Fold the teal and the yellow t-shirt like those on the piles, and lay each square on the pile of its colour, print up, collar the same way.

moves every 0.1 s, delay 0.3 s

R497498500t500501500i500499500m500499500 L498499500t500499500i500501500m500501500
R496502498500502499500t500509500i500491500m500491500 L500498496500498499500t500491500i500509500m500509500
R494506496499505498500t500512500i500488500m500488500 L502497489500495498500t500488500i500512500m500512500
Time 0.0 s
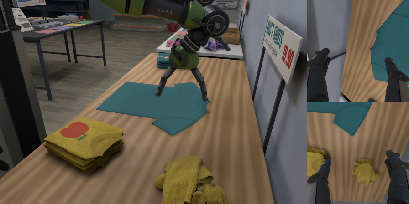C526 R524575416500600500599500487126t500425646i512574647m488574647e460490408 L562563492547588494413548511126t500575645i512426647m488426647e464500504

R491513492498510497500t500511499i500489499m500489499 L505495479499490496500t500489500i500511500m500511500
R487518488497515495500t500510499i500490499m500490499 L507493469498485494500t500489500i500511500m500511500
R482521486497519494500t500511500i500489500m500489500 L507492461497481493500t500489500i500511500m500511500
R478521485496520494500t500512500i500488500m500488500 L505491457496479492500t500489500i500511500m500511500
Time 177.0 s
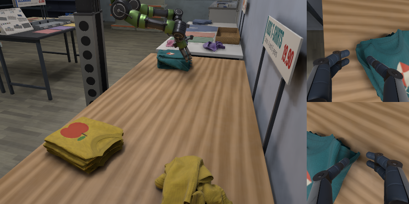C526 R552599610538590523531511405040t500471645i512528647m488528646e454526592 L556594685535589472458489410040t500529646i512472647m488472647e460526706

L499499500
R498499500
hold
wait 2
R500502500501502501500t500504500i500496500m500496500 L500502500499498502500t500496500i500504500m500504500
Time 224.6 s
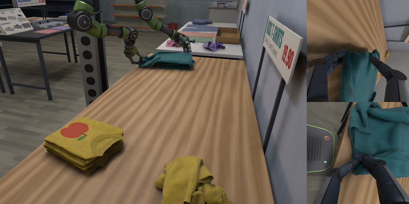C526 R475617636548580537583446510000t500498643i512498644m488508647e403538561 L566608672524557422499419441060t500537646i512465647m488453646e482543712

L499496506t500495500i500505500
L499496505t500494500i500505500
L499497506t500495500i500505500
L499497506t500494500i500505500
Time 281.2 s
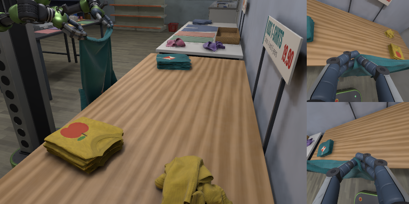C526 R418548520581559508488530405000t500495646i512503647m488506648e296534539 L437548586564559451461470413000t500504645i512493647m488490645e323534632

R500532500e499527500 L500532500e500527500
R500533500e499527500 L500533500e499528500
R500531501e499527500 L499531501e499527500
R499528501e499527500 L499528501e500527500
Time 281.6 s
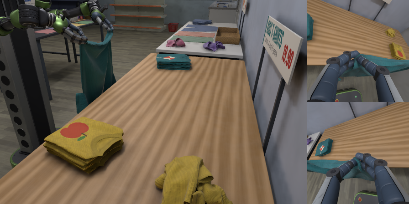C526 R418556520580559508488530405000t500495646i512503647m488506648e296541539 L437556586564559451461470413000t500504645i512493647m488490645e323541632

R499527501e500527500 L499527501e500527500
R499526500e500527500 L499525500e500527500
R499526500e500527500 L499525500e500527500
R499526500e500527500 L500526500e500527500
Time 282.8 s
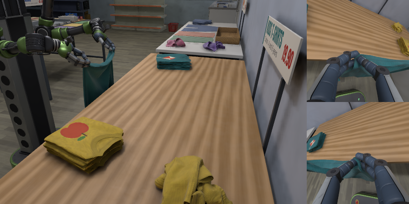C526 R418583520581559508488530405000t500495646i512503647m488506648e296567539 L437583586564559451461470413000t500504645i512493647m488490645e323568632

hold
hold
hold
hold
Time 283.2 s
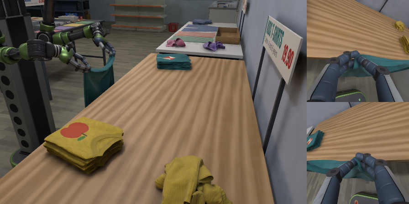C526 R418588520581559508488530405000t500495646i512503647m488506648e296574539 L437588586564559451461470413000t500504645i512493647m488490645e323574632

hold
R500504499501499502500 L501504502500501502500
R501508498503498504500 L503508503500502505500
R502514496505497508500 L506514504500503509500
R503518495507496510500 L508518505500504513500
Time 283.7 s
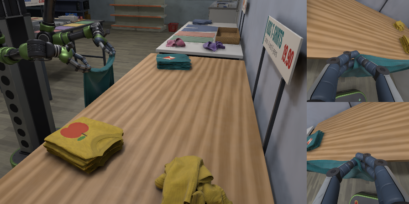C526 R418588520580559508488530405000t500495646i512503647m488506648e297574539 L437588586564559451461470413000t500504645i512493647m488490645e323574632

R504521494508496512500 L509521506500505515500
R504522493509496513500 L509521506500505515500
R504519494507496511500 L507519505500505513500
R502514495506497509500 L505514504500504510500
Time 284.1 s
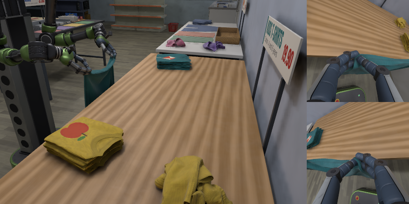C526 R419592519575565515489534407000t500495646i512503647m488506648e303576536 L438593588556565448461466415000t500504645i512493647m488490645e331576630

R501508498 L503508503500502506500
R499503499502499503500 L501504502
R499501500 L499501501500500501500
hold
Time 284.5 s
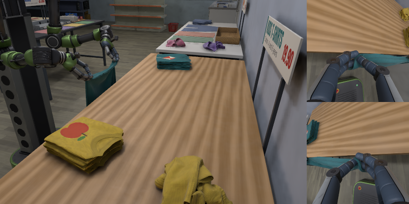C526 R420599517566572523488541409000t500495646i512503647m488506648e309577533 L441599589543572446462460417000t500504644i512493647m488490645e338578630

hold
hold
hold
hold
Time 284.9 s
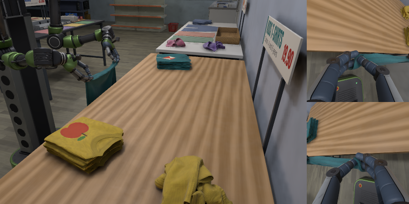C526 R420599517564572524488541410000t500495646i512503647m488506648e310578533 L441599589542572445462459417000t500504644i512493647m488490645e339578630

R499500502 L499500501
R500500502
hold
hold
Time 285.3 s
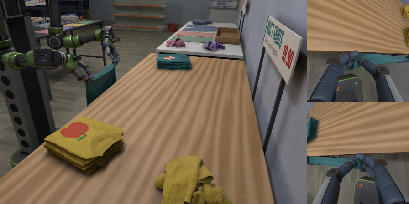C526 R420599517564573524488541410000t500495646i512503647m488506648e310578533 L441599589542573445462459417000t500504644i512493647m488490645e339578630

R499499500
hold
hold
hold
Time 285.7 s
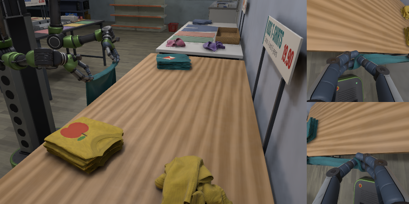C526 R421600518564573524488541410000t500495646i512503647m488507648e310578533 L441600590542573445462459417000t500504644i512493647m488490645e339578630

hold
hold
hold
hold
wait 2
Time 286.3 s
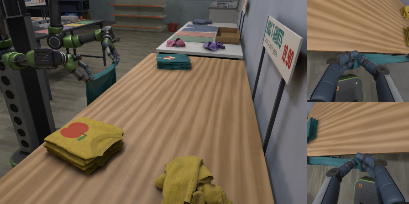C526 R421599518564573524488541410000t500495646i512503647m488506648e310578533 L441600590542573445462459417000t500504644i512493647m488490645e339578630

hold
hold
hold
hold
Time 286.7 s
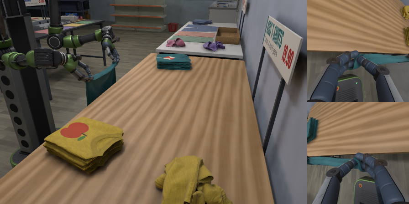C526 R421600518564573524488541410000t500495646i512503647m488506648e310578533 L441600590542573445462459417000t500504644i512493647m488490645e339578630

B504501500
B512501500
B523500500
L503501500 B533500500
B542500500
B550500499
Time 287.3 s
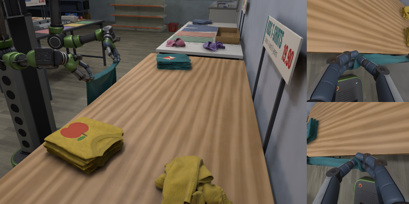C526 R424599517565572524488541410000t500495646i512503647m488506648e314578532 L444599589542572445462459417000t500504644i512493647m488490645e343578629

B556499499
B560500499
B563500500
B565500500
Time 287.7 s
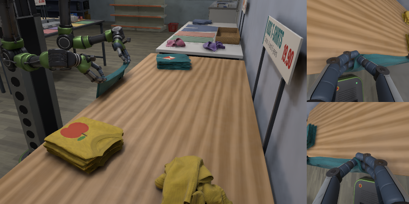C526 R444599511565572524488541410000t500495646i512503647m488506648e333578526 L464600583542572445462459417000t500504644i512493647m488490645e362578624

B565500500
B564500499
B561500499
B556500500
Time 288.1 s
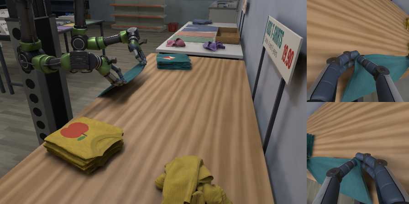C526 R470600504564573524487541410000t500495646i512503647m488507648e359578519 L490600576542573445462459417000t500504644i512493647m488490645e388578617

B550500500
B542500500
B534500499
B525500500
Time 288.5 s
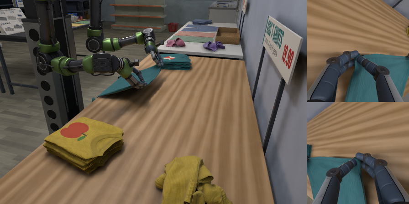C526 R493600497564573524487541410000t500495646i512503647m488506648e381578513 L514600569542573445462459417000t500504644i512493647m488490645e411578610

B515500500
hold
hold
hold
